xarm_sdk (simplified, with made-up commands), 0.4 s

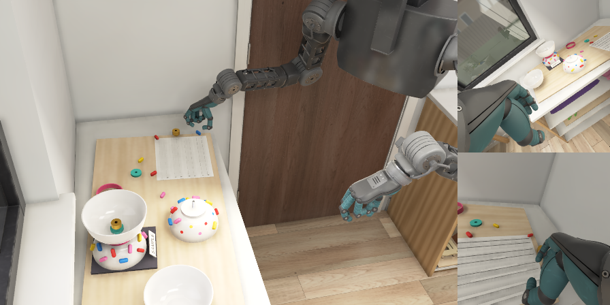R 333 -525 85, 25 16 -95, 21 -97 -11, 21, tips 17 22 106, 17 72 107, 6 43 74, -10 40 66. L 565 204 314, 0 0 -100, -77 64 0, 40, tips 15 -19 125, 23 -74 125, 6 -74 125, -10 -40 66. Base. Camera 1455 454 1183, -62 -46 -63, -62 78 4
right.set_servo_cartesian([333.3, -524.6, 84.8, -173.7, -16.3, 10.6])
right.set_gripper_position(183)
right.move_thumb(17.1, 22.0, 106.0)
right.move_index(16.7, 71.9, 107.2)
right.move_middle(5.8, 43.4, 74.3)
right.move_ring(-9.8, 39.9, 65.8)
left.set_servo_cartesian([564.7, 203.8, 313.7, -180.0, 0.0, -130.1])
left.set_gripper_position(355)
left.move_thumb(14.7, -19.2, 124.6)
left.move_index(23.3, -74.1, 125.4)
left.move_middle(6.1, -74.5, 124.8)
left.move_ring(-10.2, -40.3, 66.2)
base.move(0.0, 0.0, 0.0)

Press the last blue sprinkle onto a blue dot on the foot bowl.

right.set_servo_cartesian([267.8, -555.8, 52.3, -180.5, -1.3, -2.2])
right.set_gripper_position(184)
right.move_thumb(16.8, 21.4, 106.7)
right.move_index(16.7, 72.0, 107.2)
right.move_middle(5.8, 43.4, 74.4)
right.move_ring(-9.8, 39.8, 65.8)
left.set_servo_cartesian([564.7, 203.7, 313.8, -180.0, 0.0, -130.1])
left.set_gripper_position(352)
left.move_thumb(14.7, -19.5, 123.9)
left.move_index(23.3, -74.3, 125.5)
left.move_middle(6.0, -74.7, 124.9)
left.move_ring(-10.3, -40.3, 65.7)
base.move(0.0, 0.1, 0.0)
